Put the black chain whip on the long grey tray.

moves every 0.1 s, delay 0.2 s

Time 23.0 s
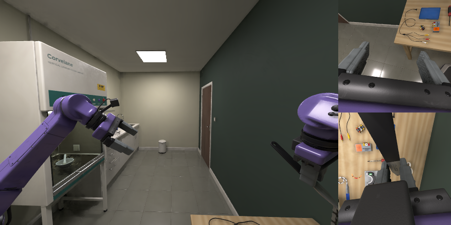C504 R610557326530592524591465523022e563528238 L467536356570561537513540409094e394570300

R555530455481509488500
R552531452480509491500
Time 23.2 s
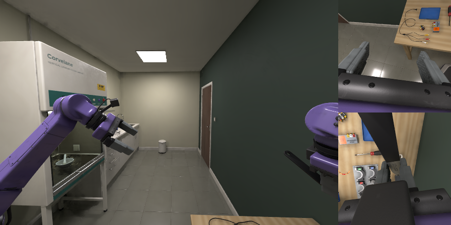C504 R620562320539591514589459522022e563528238 L467536356570561537513540409094e394570300

R549531451479509493500e506507512
R547532449478508495500
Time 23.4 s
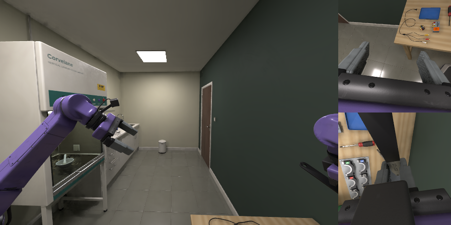C504 R631568311546589500587455522022e564529239 L467536356570561537513540409094e394570301

R545532448477508497500
R543532447476508500500
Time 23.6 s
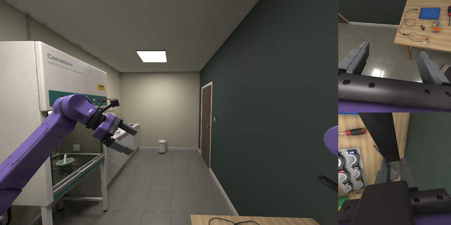C504 R637572305548587491586455523022e565530241 L467536356570561537513540409094e394570301

R541532447476509502500
R539532447477509504500
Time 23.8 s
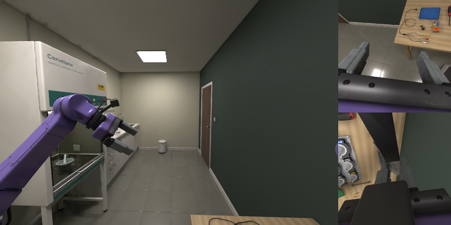C504 R645577297549584478587457525022e568531243 L467536356570561537513540409094e394570300

R537532447478509506500
R535531447479510508500
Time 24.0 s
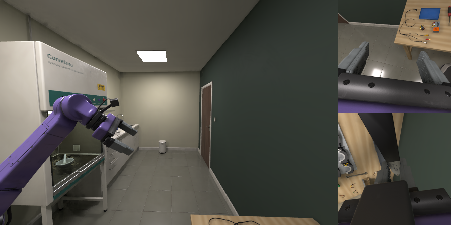C504 R653584287545580461589463526022e572534246 L467536356570561537513540409094e394570300

R532530448480510510500
R530529450481509512500
